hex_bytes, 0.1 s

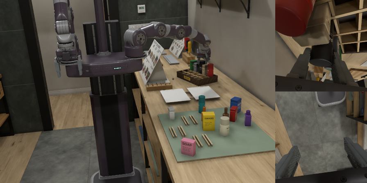R -360 389 1389, 0 100 0, 99 0 11, 94. L 446 571 2128, 4 82 58, -100 0 7, 45. Base. Camera 705, -2 34 94, 100 7 0

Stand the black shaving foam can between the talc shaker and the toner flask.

800800800800800800000800800800800800800951800800800
